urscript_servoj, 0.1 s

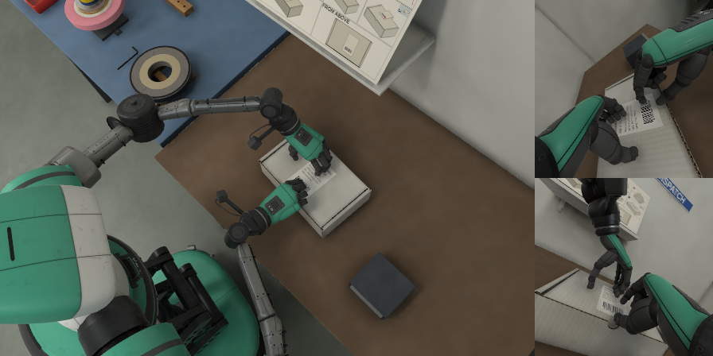R joints 55 36 -73 119 163 74 -93, 547 -24 102, 61 14 -78, 80 -6 60, 8, tips 15 30 125, 15 63 125, 6 43 74, -10 40 66, -22 39 60. L joints 83 23 -71 65 95 -63 -38, 614 18 94, -1 -4 -100, -31 95 -3, 60, tips 15 -9 125, 21 -84 125, 4 -84 125, -13 -85 122, -28 -87 109. Torso joints 220. Base. Camera 346 -369 1183, 13 36 -92, 81 -58 -11
servoj([0.9657, 0.6301, -1.2767, 2.0817, 2.8437, 1.2947, -1.6217]) # right
rq_move(233) # right
set_thumb([0.015, 0.030, 0.125]) # right
set_index([0.015, 0.063, 0.125]) # right
set_middle([0.006, 0.043, 0.074]) # right
set_ring([-0.010, 0.040, 0.066]) # right
set_little([-0.022, 0.039, 0.060]) # right
servoj([1.4447, 0.4064, -1.2440, 1.1330, 1.6614, -1.1052, -0.6552]) # left
rq_move(96) # left
set_thumb([0.015, -0.009, 0.125]) # left
set_index([0.021, -0.084, 0.125]) # left
set_middle([0.004, -0.084, 0.125]) # left
set_ring([-0.013, -0.085, 0.122]) # left
set_little([-0.028, -0.087, 0.109]) # left
set_torso([0.220])
set_base([0.000, 0.000, 0.0000])

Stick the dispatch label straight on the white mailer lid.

servoj([0.9554, 0.6469, -1.2833, 2.1238, 2.8235, 1.3108, -1.6244]) # right
rq_move(234) # right
set_middle([0.006, 0.044, 0.073]) # right
set_ring([-0.010, 0.040, 0.065]) # right
set_little([-0.021, 0.039, 0.060]) # right
servoj([1.4399, 0.4027, -1.2545, 1.1269, 1.6523, -1.1059, -0.6550]) # left
rq_move(90) # left
set_thumb([0.018, -0.007, 0.125]) # left
set_index([0.021, -0.085, 0.125]) # left
set_middle([0.003, -0.084, 0.125]) # left
set_base([0.000, 0.000, -0.0002])
